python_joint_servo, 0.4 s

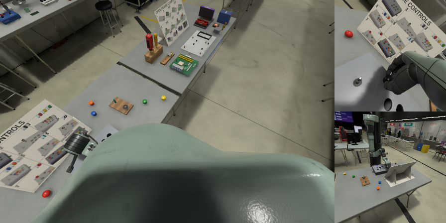R joints -52 2 121 2 -89 -3, 352 383 883, -3 -5 -100, 58 81 -6, 19, tips 20 37 149, 30 77 149, 8 74 150, -13 51 68. Torso joints 655. Base. Camera 90 -20 1616, 44 -14 -89, -30 -95 0
arm.servo_j([-0.899, 0.042, 2.104, 0.032, -1.559, -0.045])
arm.gripper.move(0.019)
arm.move_thumb(0.020, 0.037, 0.149)
arm.move_index(0.030, 0.077, 0.149)
arm.move_middle(0.008, 0.074, 0.150)
arm.move_ring(-0.013, 0.051, 0.068)
torso.move(0.655)
base.move(0.000, 0.000, 0.000)

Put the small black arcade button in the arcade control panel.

arm.servo_j([-0.897, -0.001, 2.126, 0.035, -1.485, -0.048])
arm.gripper.move(0.005)
arm.move_thumb(0.020, 0.040, 0.149)
arm.move_index(0.030, 0.075, 0.149)
arm.move_middle(0.008, 0.073, 0.150)
arm.move_ring(-0.013, 0.052, 0.068)
